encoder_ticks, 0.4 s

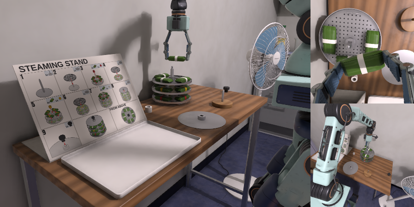R joints -3 36 -22 84 15 63 53, 573 -112 236, -1 0 -100, -96 -26 1, 89. Torso joints 403. Base. Camera 11 917 379, 53 -79 -31, -83 -56 1
2013,2463,1796,3003,2216,2764,2649,89,403,0,0,2048

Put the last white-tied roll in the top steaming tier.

2096,2579,1771,2890,2273,2769,2730,84,403,0,0,2048
